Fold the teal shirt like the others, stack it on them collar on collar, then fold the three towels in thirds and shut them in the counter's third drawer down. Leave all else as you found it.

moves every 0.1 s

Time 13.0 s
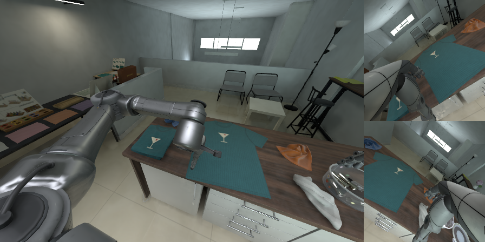C536 R627586296500600500535500594104t509490633i525612635m507613635r489613631e650551193 L518610337500600500465500406104t509510633i525388635m506387635r489387631e432556354 E520536

B553483509
B554483509
B555483509
B555483509
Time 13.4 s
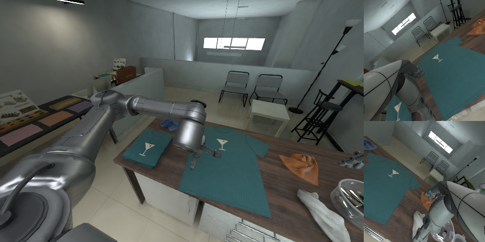C536 R627586295500600500535500594104t509490633i525612635m507613635r489613631e650550192 L518610337500600500465500406104t509510633i525388635m506387635r489387631e431556354 E520536

B554483509
B552484508
B548485508
B543487507
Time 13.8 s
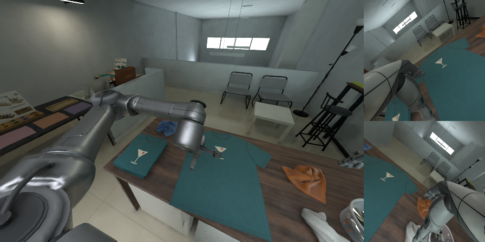C536 R626586295500600500535500594104t509490633i525612635m507613635r489613631e650550191 L517610336500600500465500406104t509510633i525388635m506387635r489387631e431556353 E520536

B537488506
B530490505
B523492504
B516495502
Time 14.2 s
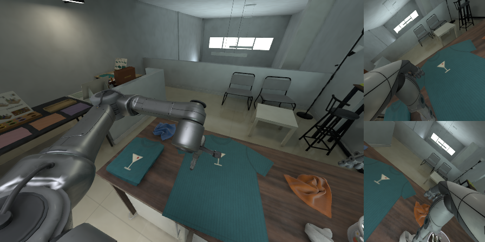C536 R626586295500600500535501594104t509490633i525612635m507613635r489613631e650550191 L517610336500600500465500406104t509510633i525388635m506387635r489387631e431556353 E520536

B508498501
hold
hold
hold
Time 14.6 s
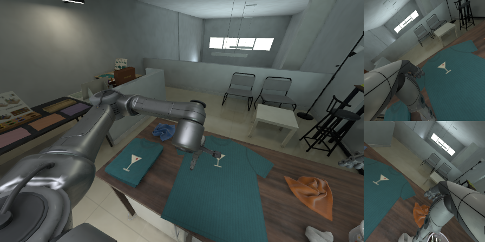C536 R626585295500600500535500594104t509490633i525612635m507613635r489613631e650550192 L517609336500600500465500406104t509510633i525388635m506387635r489387631e431556353 E520536

hold
hold
E496503
E476515
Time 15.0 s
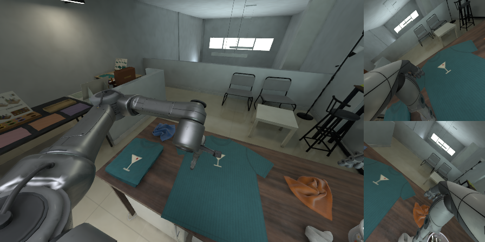C536 R627586296500600500535500594104t509490633i525612635m507613635r489613631e650550192 L517610337500600500465500406104t509510633i525388635m506387635r489387631e431556353 E520536

E449532
E427546
E425547
E446534
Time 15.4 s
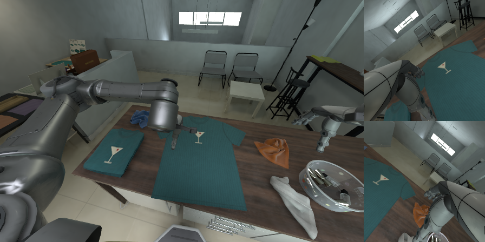C543 R611583321500600500515500599104t509490633i525612635m507613635r489613631e655548225 L495607339500600500485500401104t509510633i525388635m506387635r489387631e408553338 E508543

hold
hold
hold
hold
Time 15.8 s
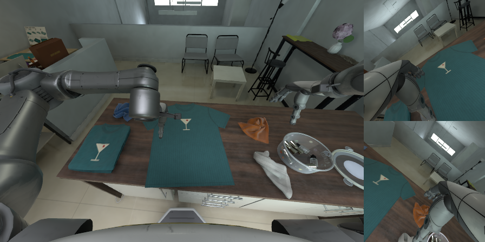C549 R597581337500600500501500600104t509490633i525612635m507613635r489613631e654546248 L480605338500600500499500400104t509510633i525388635m506387635r489387631e393552325 E500549

hold
hold
R491502513t500501500i500499500m500499500r500499500e497504522 L495497513t500499500i500501500m500501500r500501500
R483505528t501504501i500495501m500495500r500495500e493517545 L491495527t501495501i500505501m500505500r500505500
R477505538t501508501i500492501m500492500r500492500 L488495536t501492500i500508500m500508500r500508500
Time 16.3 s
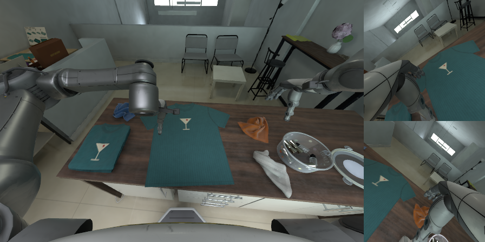C548 R593582343500600500501500600103t509492633i525610635m507611635r489611631e653549258 L478604345500600500500500400102t509508633i525390635m506389635r489389631e390551324 E500549

R475506540500499500500t502510500i500491500m500490500r500490500 L489496538500499500500t502490500i500509500m500510500r500510500
R475506539t502510500i500490500m500489500r500490500 L489495537t502490500i500510500m500511500r500510500
R477506537501499500500t502509500i500491499m500489500r500489500 L490493535t502490500i500510500m500511500r500511500
R477506536t502509500i500490500m500489500r500489500 L489492534t502490500i500510500m500511500r500511500
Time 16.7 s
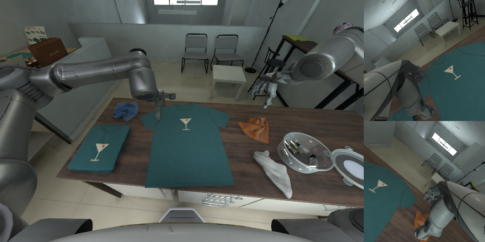C549 R585585358500600499500501600080t511503634i525599636m506599635r489600631e646559278 L475603358499600499500499400080t511497634i525401636m506401635r489400631e388549321 E500549

R477506537t502510500i500490500m500489500r500489500 L489493535501499499500t502490500i500510500m500511500r500511500
R476506538t502511500i500489500m500489500r500490500e473517541 L489494536t502489500i500510500m500511500r500511500
R476507539t502510500i500490500m500495500r500495500e472516538 L489495537t500498500i500501500m500501500r500506500
R477507539501499500500t500503500i500496500m500495500r500495500e471511536 L489494537t501486499i500507499m500503499r500505500
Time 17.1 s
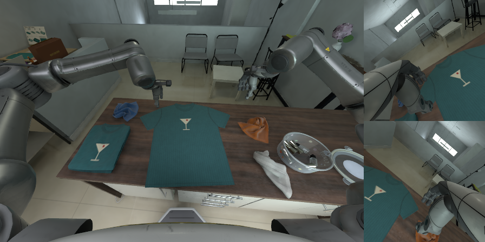C549 R574589377500600499499501600051t513517634i525584636m506585635r489586631e635565295 L470600376500600499501499400053t513484634i525414636m506415635r489415631e388548321 E500549

R478507539t500502500i500497500m500497500r500496500e471509533 L490494536t500501500i500503500m500502500r500501500
R478507538i500498500m500499500e470509531 L490494536501499500500t500498500i500505500m500505500r500503500
R478507537t500509499i500493499m500498499e469506530 L490493536t500498500m500501500
R478507538502500500500t500501500i500500499m500499500e468506528 L490493536t501482497i499509499m500503499
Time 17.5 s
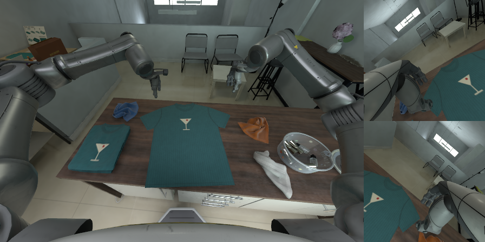C549 R565592393500600498498502600045t514520634i525579635m506582635r489582631e623567308 L466598392500600499502499400047t514480634i525418635m506417635r489418631e390548322 E500549

R478506539t500501500i500502500 L490494536t500500501i500501500m500502500
R478507539501499500500t500498500 L490494536502499500500t499504501
R479507537t500499500 L491495535m500500501
R486505525 L494496523
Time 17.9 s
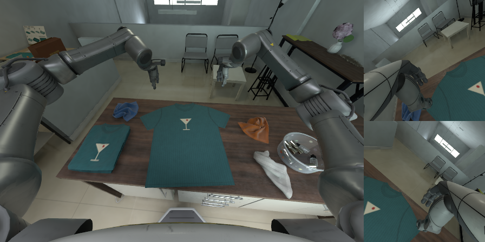C549 R556595410501600499496501600044t514521634i525581635m506581635r489582631e609567319 L462596408500600499503499400043t514478634i525420635m506419635r489418631e396547325 E500549

R495502509 L498497508
hold
hold
hold
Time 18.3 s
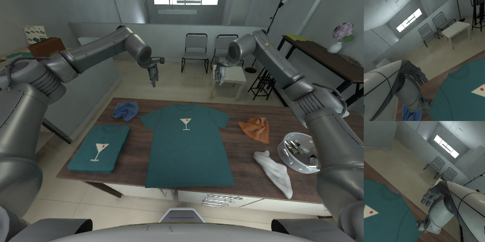C549 R554595413500600500497500600045t514520634i525581635m506581635r489582631e607567321 L462595410500600500503500400044t514479634i525419635m506419636r489418631e396547326 E500549

hold
L499501500
R499502499e496506502 L499503499e503507502
R499506498e496509502 L500506498e503511502
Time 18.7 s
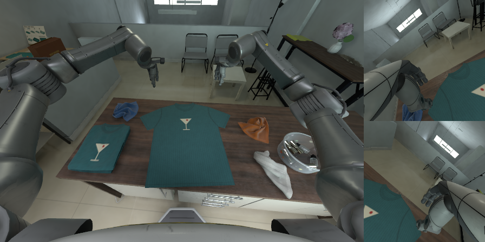C549 R554596413500600500497500600045t514520634i525581635m506581635r489582631e607567320 L462596410500600500503500400044t514479634i525419635m506419636r489418631e396548325 E500549

R500510498e496513502 L500510498e504515502
R500513499e496516502 L500513498e504517502
R500519499e496521502 L500518498e504521502
R500522499e497523502 L500522499e504524502
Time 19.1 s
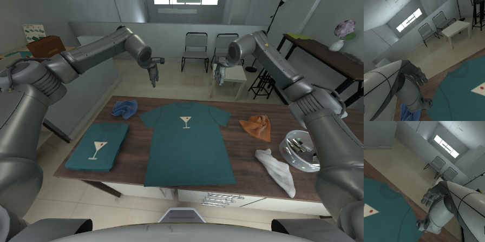C549 R554596413500600500497500600045t514520634i525581635m506581635r489582631e607569321 L462596410500600500503500400044t514479634i525419635m506419636r489418631e396549326 E500549

R500525499e497525501 L500525499e504526502
R500526498e497525501 L500527499e503527502
R499523498e497523501 L500523498e503525502
R499520498e497521502 L499520498e503523502
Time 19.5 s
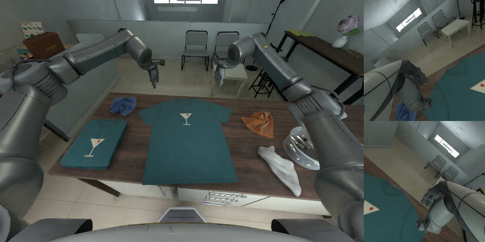C549 R554598413500600500497500600045t514520634i525581635m506581635r489582631e607569320 L462597410500600500503500400044t514479634i525419635m506419636r489418631e396549326 E500549

R500521498e497522502 L499521498e503524502
R500522498e497524502 L500522499e504525502
R500522499e496524502 L500522499e504525502
R500519499e496522502 L500520499e503523502
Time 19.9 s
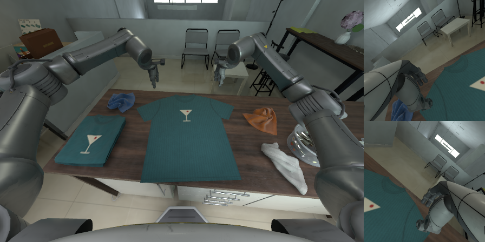C549 R554597413500600500497500600045t514520634i525581635m506581635r489582631e607569321 L462597410500600500503500400044t514479634i525419635m506419636r489418631e397549326 E500549

R500518499e497521502 L500519498e503522502
R499519498e497522502 L500519498e503523502
R500521498e497523502 L500521498e503525502
R500522499e497524502 L500522499e503525502
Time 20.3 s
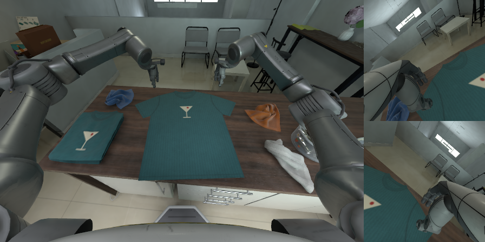C549 R554597413500600500497500600045t514520634i525581635m506581635r489582631e607568321 L462597410500600500503500400044t514479634i525419635m506419636r489418631e397548326 E500549

R500523499e497524502 L500523499e503525502
R499523499e497524502 L499523499e503525502
R499522499e497524502 L499522499e503525502
R500523499e497524502 L500523499e503526502
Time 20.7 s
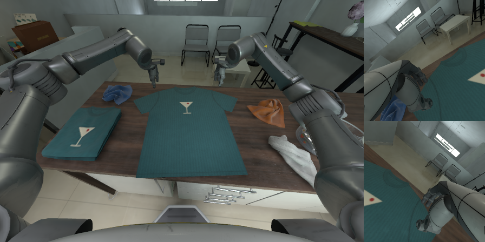C549 R554597413500600500497500600045t514520634i525581635m506581635r489582631e607568321 L461597410500600500503500400044t514479634i525419635m506419636r489418631e396548326 E500549

R500522498e497524501 L500522498e503526502
R500520498e497522501 L500520498e503523501
R499517499e497519502 L500517499e503520502
R500519499e497521502 L500519499e503522502
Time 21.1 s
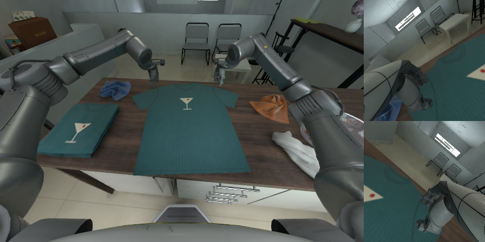C549 R554597413500600500497500600045t514520634i525581635m506581635r489582631e607568321 L462597410500600500503500400044t514479634i525419635m506419636r489418631e397549326 E500549

R500522499e497524501 L500522499e503525501
R500520499e497522501 L500521499e503523501
R500518499e497520502 L500519499e503521501
R500519498e498521502 L499519498e502522501
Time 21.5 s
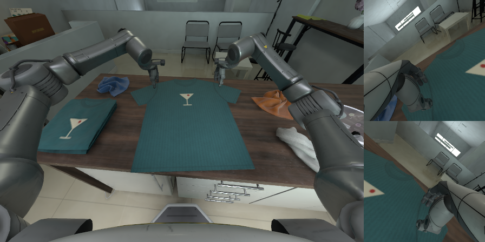C549 R554597413500600500497500600045t514520634i525581635m506581635r489582631e607569321 L462597410500600500503500400044t514479634i525419635m506419636r489418631e397549326 E500549

R500520498e497523502 L499520498e502524501
R499518499e497522502 L500518499e503524502
R499515499e496520502 L500515499e503521502
R500511499e497515502 L500511499e503516502
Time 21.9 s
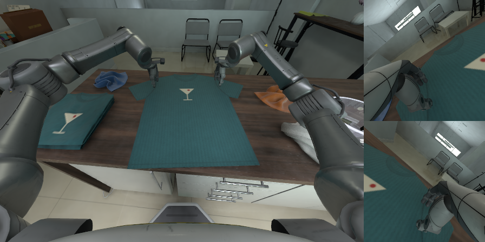C549 R554596413500600500497500600045t514520634i525581635m506581635r489582631e607569321 L462596410500600500503500400044t514479634i525419635m506419636r489418631e397549326 E500549

R500507499e497509502 L500506498e503510502
L500502498
L500500499
hold
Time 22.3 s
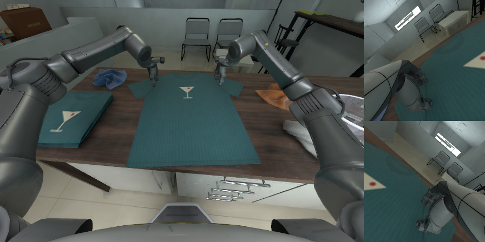C549 R554595413500600500497500600045t514520634i525581635m506581635r489582631e607567321 L462595410500600500503500400044t514479634i525419635m506419636r489418631e397548326 E500549

hold
hold
R500516499 L500517499500500499500
R500531499 L501532499
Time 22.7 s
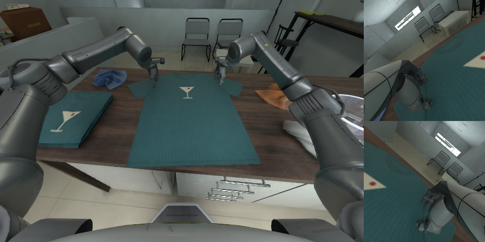C549 R554598413500600500497500600045t514520634i525581635m506581635r489582631e607569321 L462598411500600500503500400044t514479634i525419635m506419636r489418631e397549326 E500549

R501530499 L501530499
R501517499 L501516499
R500505499 L500505498500500500500
R500501498501500500500 L500501498
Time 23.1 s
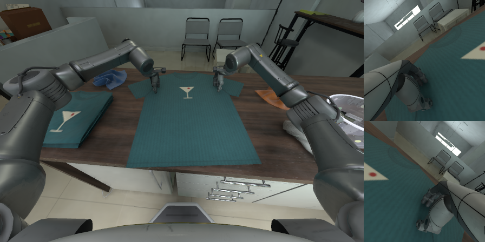C549 R554607413500600500497500600045t514520634i525581635m506581635r489582631e607573319 L462607410500600500503500400044t514479634i525419635m506419636r489418631e397553326 E500549

hold
hold
hold
hold
R499498499 L500499498
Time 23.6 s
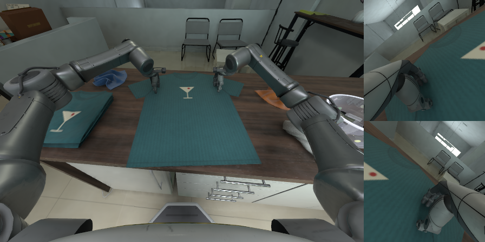C549 R554607413500600500497500600045t514520634i525581635m506581635r489582631e608573319 L462607411500600500503500400044t514479634i525419635m506419636r489418631e397554326 E500549

R499498498 L500498498
hold
hold
hold
R500500499 L500501498
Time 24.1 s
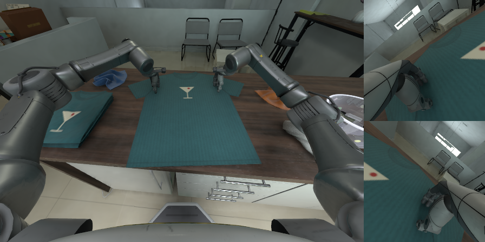C549 R554607413500600500497500600045t514520634i525581635m506581635r489582631e608573319 L462606410500600500503500400044t514479634i525419635m506419636r489418631e397553326 E500549

R500502499 L500502498
R500503499 L499503499
R500503499 L499503499
L500503499t500501500
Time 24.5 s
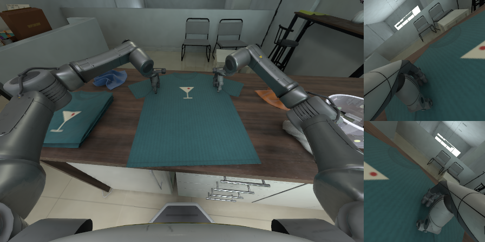C549 R554607413500600501497499600045t514521634i525582635m506581635r489582631e608573320 L462607411500600500503500400044t514479634i525419635m506418635r489418631e397554326 E500549

hold
Ri500499500 Li500499500
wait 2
R500502497t500500501 L499503497t500501500
R500501494 L500502494
R500501492 L500502492
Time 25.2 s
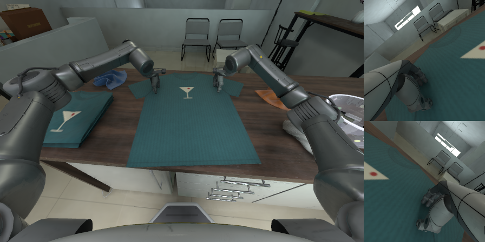C549 R554607413500600501497499600043t514522634i525581635m506581635r489582631e608573319 L462607410500600500503500400045t514479634i525418635m506418635r489418631e396554326 E500549

R500501491t500498500 L500501491m500501500
R500501485e505506495 L500501485t500502500
R501501479t499497500m500499500e509509491 L500501479
R501501475t499497500 L500501475i500501500
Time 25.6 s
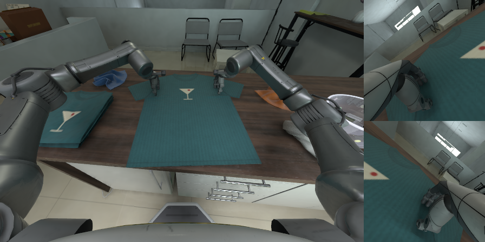C549 R554607407500600501497499600043t514522634i525581635m506581635r489582631e611575316 L462607404500600501503501400045t514479634i525418635m506418635r489418631e393553324 E500549

R501501474t499497500 L500501474
R500501475 L500501475t500502500m501501500
R501501475t499497500 L500501475
R501501475 L500501475
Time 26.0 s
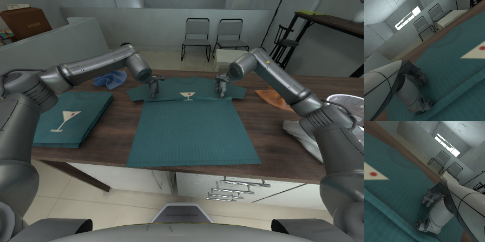C549 R555607397500600501497499600044t514520634i525581635m506581635r489582631e617576312 L462607394500600501503501400045t514480634i525419635m507419635r489418631e388552321 E500549

R501501476 L501501476i501500500m500501500
R500501484 L500501484
Lm499501500
hold
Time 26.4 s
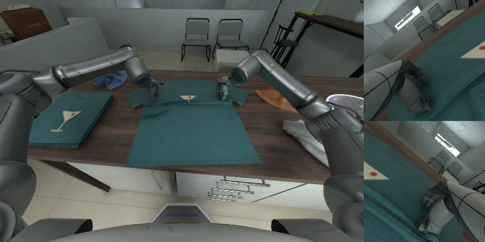C549 R555607391500600501497499600045t514520634i525581635m506581635r489582631e620576309 L463607388500600501503501400045t514480634i526419635m507419635r489418631e386552320 E500549

Rm501500500 Lt500501501
Li499500501
R499500499t500499500 L500500499t500500501
R499493500 L500493500m500499500
R499485502t500500501m500501501 L499486502
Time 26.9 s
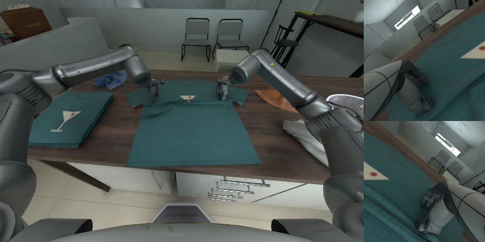C549 R555606391500600500497500600046t513519634i525581635m507581635r489582631e620575309 L463606388500600500503500400045t513480635i525419636m506419635r489418631e386551320 E500549

R500480502i500501500m499501500e495495506 L499480502
R500480504t500502500e494494507 L499480504t500499499i500500499
R498486517e488494512 L501486517
R496493531e480496517 L501494531
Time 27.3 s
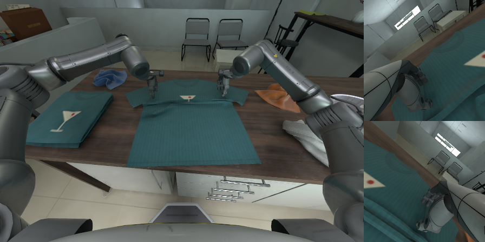C549 R555599395500600500497500600045t514520634i525581635m506582635r489582631e618572313 L463599392500600500503500400045t514480634i525419635m506419635r489418631e388548321 E500549

R495498539 L501499539
R495499540 L501499540
R496497538 L502497538
R496496537 L501497538
